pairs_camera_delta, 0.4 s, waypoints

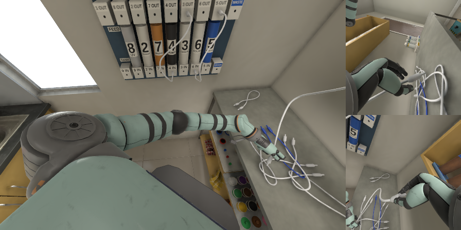R 450 -121 170, -3 58 82, 52 -69 51, 4, tips 14 25 105, 14 46 105, 6 38 52. L 435 178 507, 67 57 48, -37 -31 88, 25, tips 13 -20 104, 18 -59 105, 4 -58 105. Base. Head 32 52. Camera 1486, -2 -60 -80

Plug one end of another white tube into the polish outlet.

R: position x=+0 y=+0 z=+0 rotation rx=+0.0 ry=+0.0 rz=+0.0 grip=-4 thumb thumb_x=+2 thumb_y=+28 thumb_z=-12 index index_x=+5 index_y=-26 index_z=-15 | L: position x=+0 y=+0 z=+0 rotation rx=+0.2 ry=+0.1 rz=-0.9 grip=-12 thumb thumb_x=+0 thumb_y=-6 thumb_z=+0 index index_x=+0 index_y=+7 index_z=+0 middle middle_x=+0 middle_y=+7 middle_z=+0 | base forward=+1 left=+0 turn_left=+0.0 | head pan=+0.1 tilt=-0.1
